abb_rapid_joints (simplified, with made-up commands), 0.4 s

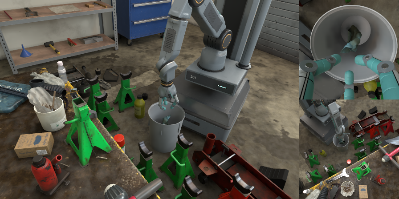R joints 14 44 123 -6 24 54, 419 -86 294, -14 3 -99, 28 -96 -7, 29, tips 0 -25 148, 18 10 148, -19 11 147. Torso joints 21. Camera 1205 296 980, -68 -43 -60, -56 83 4
MoveAbsJ [13.6,44.2,123.4,-5.8,23.6,53.7], v10, fine, tool0;
g_MoveTo 29.0;
Set_thumb [0.0,-25.2,148.1];
Set_index [18.2,10.1,147.5];
Set_middle [-18.6,10.9,147.2];
Set_torso [21.4];

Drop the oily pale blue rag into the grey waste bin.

MoveAbsJ [13.6,42.4,123.9,-6.3,25.2,53.2], v20, fine, tool0;
g_MoveTo 70.4;
Set_thumb [0.0,-43.2,146.1];
Set_index [37.6,21.5,146.1];
Set_middle [-36.9,21.8,146.9];
